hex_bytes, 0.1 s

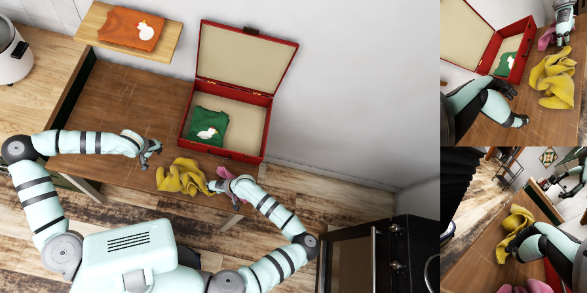R 114 1197 297, -7 100 2, -95 -8 32, 0, tips 11 44 100, 18 38 102, 2 44 103. L -130 1052 389, -14 98 -15, -67 -20 -71, 44, tips 13 -11 105, 17 -68 105, 3 -68 106. Base. Camera 2036, 11 92 38, 99 -12 0

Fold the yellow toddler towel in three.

7FA8057F8800800800FE17E27A183E80A83B8317FD82181B800800800800800800747800800800800800800800800800800800800
